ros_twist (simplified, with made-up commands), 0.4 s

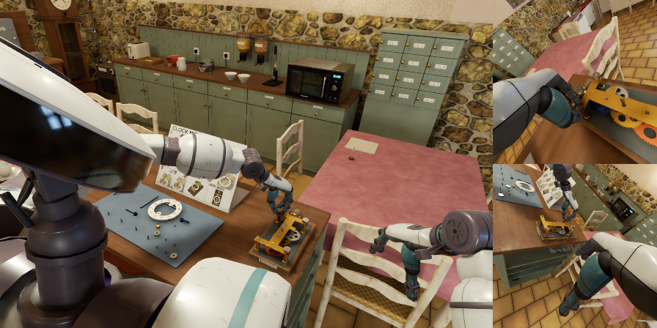R 496 -455 250, -1 0 -100, 87 50 -1, 119, tips 21 -14 152, 30 130 154, 6 130 155. L 825 -106 99, 4 -1 -100, -66 75 -3, 12, tips 23 -43 153, 32 -81 156, 9 -70 152. Base. Camera -109 -245 837, 83 25 -50, 30 -95 3

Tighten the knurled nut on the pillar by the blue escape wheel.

right_twist: {linear: {x: 0.000, y: 0.000, z: 0.000}, angular: {x: 0.00, y: 0.00, z: 0.00}}
right_gripper: {position: 0.119}
right_thumb: {thumb_x: 0.000, thumb_y: 0.000, thumb_z: 0.000}
right_index: {index_x: 0.000, index_y: 0.000, index_z: 0.000}
right_middle: {middle_x: 0.000, middle_y: 0.000, middle_z: 0.000}
left_twist: {linear: {x: 0.004, y: -0.002, z: 0.001}, angular: {x: 0.00, y: 0.00, z: -0.97}}
left_gripper: {position: 0.000}
left_thumb: {thumb_x: 0.007, thumb_y: -0.001, thumb_z: 0.000}
left_index: {index_x: -0.001, index_y: -0.005, index_z: 0.003}
left_middle: {middle_x: 0.000, middle_y: 0.003, middle_z: -0.002}
cmd_vel: {linear: {x: 0.001, y: 0.000}, angular: {z: 0.001}}
